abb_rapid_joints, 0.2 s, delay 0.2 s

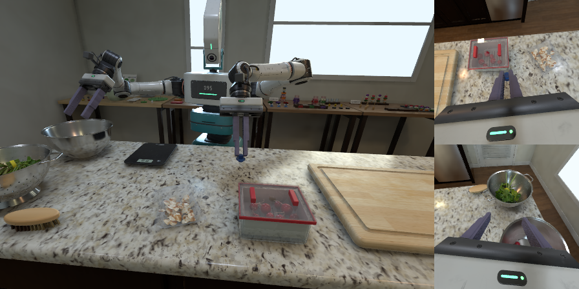R joints 87 48 -59 92 56 -87 -138, 657 -313 212, 70 -8 -71, -11 -99 0, 89. L joints 120 42 -113 90 80 -73 -113, 637 297 149, 54 19 -82, 33 -94 0, 13. Torso joints 342. Base. Camera 1171 401 391, -88 -29 -38, -33 95 2
T_ROB_R: MoveAbsJ [86.7,47.8,-58.8,92.4,55.8,-86.7,-137.6], vmax, fine, tool0;
T_ROB_R: g_MoveTo 89.5;
T_ROB_L: MoveAbsJ [119.6,42.3,-113.4,89.6,79.6,-72.5,-112.9], vmax, fine, tool0;
T_ROB_L: g_MoveTo 12.7;
Set_torso [342.4];
Set_base [0.0,0.0,0.0];

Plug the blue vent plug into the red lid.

T_ROB_L: MoveAbsJ [114.2,40.1,-112.6,68.1,83.4,-66.3,-131.1], vmax, fine, tool0;
T_ROB_L: g_MoveTo 8.3;
